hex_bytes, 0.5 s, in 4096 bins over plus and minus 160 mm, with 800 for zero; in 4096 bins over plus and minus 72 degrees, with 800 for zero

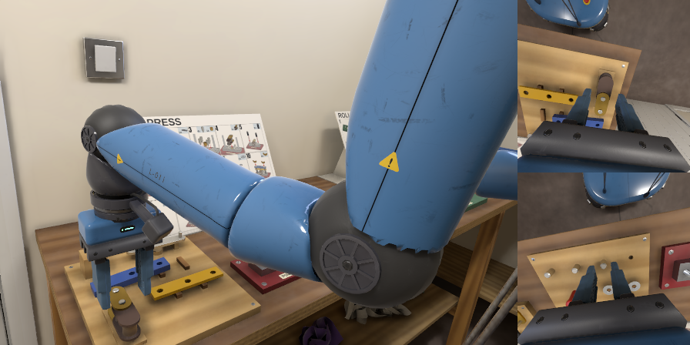R 273 344 734, 0 100 0, -79 0 -61, 27. L -168 318 418, 0 100 0, -79 0 -62, 45. Base. Camera 1204, 2 30 96, 100 -7 0

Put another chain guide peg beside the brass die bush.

8077F6951800800800FEE800800800800800800843800800800
